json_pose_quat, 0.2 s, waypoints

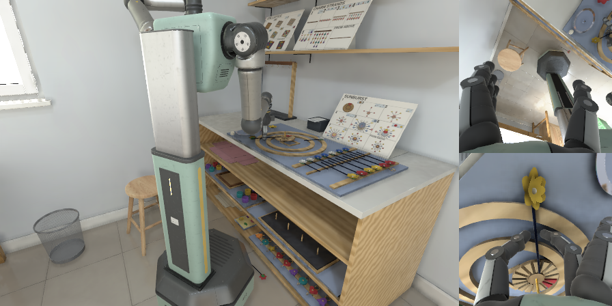R 507 -109 835, 3 3 -100, 84 55 4, 15, tips 0 -17 145, 23 102 130, 0 15 147, -23 96 135. L 410 331 1265, 0 0 -100, 0 -100 0, 126, tips 0 76 145, 23 -74 147, 0 -74 147, -23 -74 147. Base. Camera -782 -694 1308, 77 50 -38, 54 -84 -2
{"right": {"position": [0.507, -0.109, 0.835], "rotation": [0.008, 0.476, 0.879, 0.021], "gripper": 0.015, "thumb": [0.000, -0.017, 0.145], "index": [0.023, 0.102, 0.130], "middle": [0.000, 0.015, 0.147], "ring": [-0.023, 0.096, 0.135]}, "left": {"position": [0.410, 0.331, 1.265], "rotation": [0.000, 1.000, 0.000, -0.001], "gripper": 0.126, "thumb": [0.000, 0.076, 0.145], "index": [0.023, -0.074, 0.147], "middle": [0.000, -0.074, 0.147], "ring": [-0.023, -0.074, 0.147]}, "base": [0.000, 0.000, 0.000]}

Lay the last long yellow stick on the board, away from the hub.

{"right": {"rotation": [0.008, 0.479, 0.877, 0.024], "gripper": 0.012, "thumb": [0.000, -0.015, 0.145], "index": [0.023, 0.103, 0.129], "middle": [0.000, 0.013, 0.147], "ring": [-0.023, 0.103, 0.129]}, "left": {"rotation": [0.000, 1.000, 0.001, 0.000]}}
